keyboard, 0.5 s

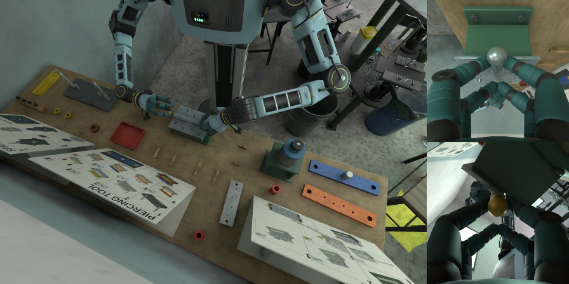R -202 664 450, 92 0 -38, 30 61 73, 12, tips 18 -14 131, 19 14 131, -19 6 128, -19 -5 128. L -55 660 376, -59 77 25, -39 0 -92, 12, tips 18 13 130, 19 -15 131, -19 -6 128, -19 6 128. Base. Camera 1558, -3 91 41, 100 4 0

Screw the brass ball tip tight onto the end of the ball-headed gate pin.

R> a1 r1 s2 i8 l3 x12 L> x12
